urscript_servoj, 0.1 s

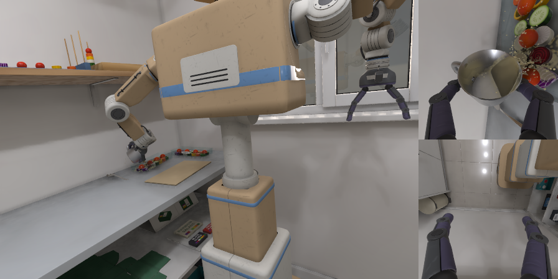R joints -32 128 14 138 -51 5 66, 248 -382 262, 0 0 -100, 0 100 0, 126, tips 0 -74 146, 0 74 147. L joints -47 45 5 89 40 -46 93, 125 761 109, 20 86 -47, 15 -50 -85, 81, tips 0 52 146, 0 -46 147. Torso joints 692. Base. Camera -646 -362 381, 79 58 -18, 57 -81 -12
servoj([-0.5530, 2.2397, 0.2479, 2.4141, -0.8934, 0.0936, 1.1493]) # right
rq_move(0) # right
set_thumb([0.000, -0.074, 0.146]) # right
set_index([0.000, 0.074, 0.147]) # right
servoj([-0.8131, 0.7850, 0.0798, 1.5463, 0.6956, -0.8035, 1.6147]) # left
rq_move(91) # left
set_thumb([0.000, 0.052, 0.146]) # left
set_index([0.000, -0.046, 0.147]) # left
set_torso([0.692])
set_base([0.000, 0.000, 0.0000])

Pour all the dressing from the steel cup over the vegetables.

servoj([-0.7535, 0.8027, 0.0651, 1.5216, 0.6708, -0.8238, 1.5845]) # left
rq_move(121) # left
set_thumb([0.000, 0.024, 0.143]) # left
set_index([0.000, -0.009, 0.139]) # left
set_base([0.000, 0.000, -0.0003])
